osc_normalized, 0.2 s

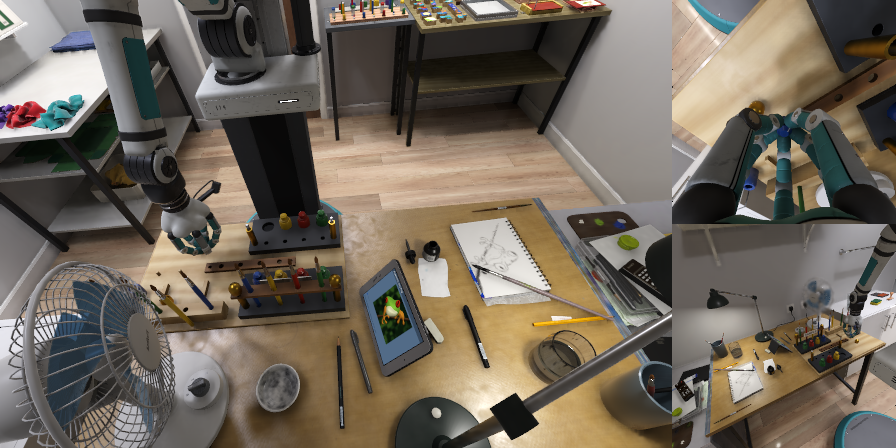R 482 -102 70, 0 0 -100, 100 -1 0, 11, tips 0 -14 146, 14 -4 146, 8 11 146, -8 11 146, -12 -4 146. Base. Camera 964 244 668, -65 -2 -76, 6 100 -7

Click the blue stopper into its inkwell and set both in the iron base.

[0.120, -0.216, 0.100, 0.000, 0.000, 0.000, 0.90, 0.000, 0.000, 0.000, 0.000, 0.000, 0.000, 0.000, 0.000, 0.000, 0.000, 0.000, 0.000, 0.000, 0.000, 0.000, 0.000, 0.000, 0.000]
